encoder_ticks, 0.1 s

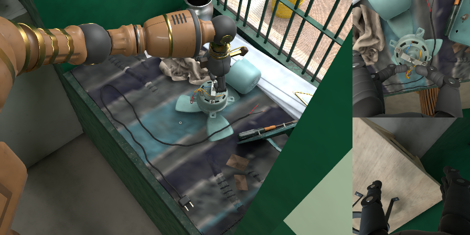R joints 26 0 89 0 -115 -90, 579 -236 276, 0 0 -100, 0 100 0, 126, tips 0 -75 145, 23 74 147, 0 74 147, -23 74 147. L joints 17 43 59 41 -84 94, 486 619 169, 0 0 -100, 41 -91 0, 14, tips 0 17 129, 23 -101 131, 0 -15 131, -23 -103 129. Torso joints 888. Camera 445 -69 1093, -6 51 -86, 99 11 0
2346,2048,3059,2048,739,1024,126,0,-75,145,23,74,147,0,74,147,-23,74,147,2243,2539,2724,2515,1089,3113,14,0,17,129,23,-101,131,0,-15,131,-23,-103,129,888

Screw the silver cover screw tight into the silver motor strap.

2346,2048,3059,2048,739,1024,126,0,-75,145,23,74,147,0,74,147,-23,74,147,2241,2540,2727,2517,1089,3402,14,0,16,128,23,-103,129,0,-14,131,-23,-103,129,888
